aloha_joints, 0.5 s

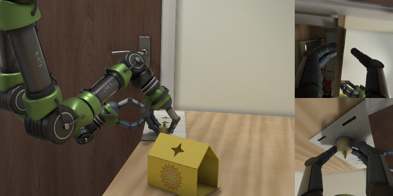R joints -37 11 103 -38 -87 -94, 546 52 29, 30 27 -91, -67 74 0, 30, tips 0 -23 145, 12 23 146, -12 24 146. L joints 34 -3 68 144 -79 44, 554 342 2, 97 -25 0, 0 0 100, 34, tips 0 26 145, 12 -26 146, -12 -25 146. Torso joints 545. Base. Camera 50 -1377 465, 29 93 -22, 96 -29 2
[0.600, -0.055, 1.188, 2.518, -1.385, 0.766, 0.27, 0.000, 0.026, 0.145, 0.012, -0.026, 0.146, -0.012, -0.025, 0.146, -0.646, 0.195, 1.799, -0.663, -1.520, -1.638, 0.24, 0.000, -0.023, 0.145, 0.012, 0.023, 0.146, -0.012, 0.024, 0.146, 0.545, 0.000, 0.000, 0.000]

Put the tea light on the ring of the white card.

[0.600, -0.055, 1.188, 2.518, -1.385, 0.766, 0.18, 0.000, 0.018, 0.145, 0.012, -0.020, 0.146, -0.012, -0.019, 0.146, -0.646, 0.195, 1.799, -0.664, -1.519, -1.637, 0.13, 0.000, -0.022, 0.145, 0.012, 0.023, 0.147, -0.012, 0.024, 0.147, 0.545, 0.000, 0.000, 0.000]
